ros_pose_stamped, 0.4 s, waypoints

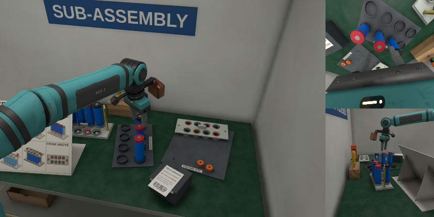R 658 -148 968, 9 -5 -100, 50 87 0, 54. Camera -72 -461 1587, 78 23 -58, 30 -95 2
pose: {position: {x: 0.6583, y: -0.1478, z: 0.9680}, orientation: {x: 0.259, y: 0.965, z: -0.011, w: 0.047}}
gripper: {position: 0.0541}

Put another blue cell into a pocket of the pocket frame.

pose: {position: {x: 0.6585, y: -0.1472, z: 0.9184}, orientation: {x: 0.259, y: 0.965, z: -0.011, w: 0.047}}
